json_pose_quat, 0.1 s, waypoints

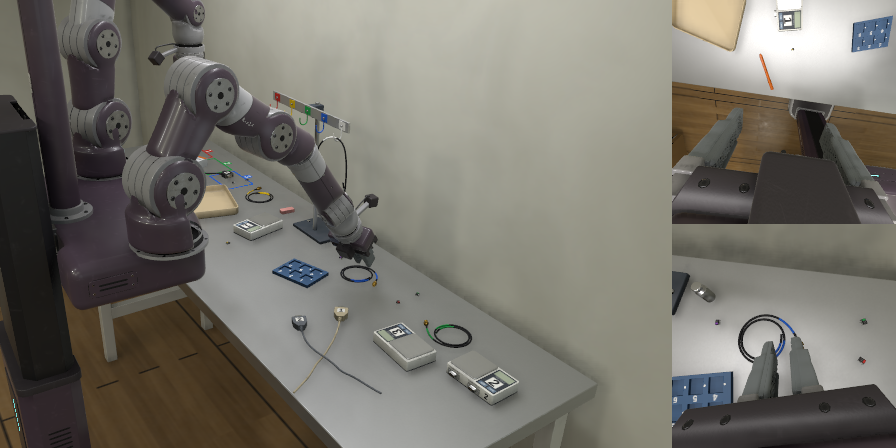R 573 -52 77, 56 24 -79, 39 -92 0, 19. L 315 321 375, 0 0 -100, 0 -100 0, 94. Base. Camera -267 -1168 819, 51 75 -43, 84 -55 3
{"right": {"position": [0.573, -0.052, 0.077], "rotation": [0.064, -0.928, -0.189, -0.315], "gripper": 0.019}, "left": {"position": [0.315, 0.321, 0.375], "rotation": [0.001, 1.000, 0.000, -0.001], "gripper": 0.094}, "base": [0.000, 0.000, 0.000]}

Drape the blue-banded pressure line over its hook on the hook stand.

{"right": {"position": [0.592, -0.041, 0.057], "rotation": [0.063, -0.927, -0.193, -0.315]}, "left": {"rotation": [0.000, 1.000, 0.000, 0.000]}}
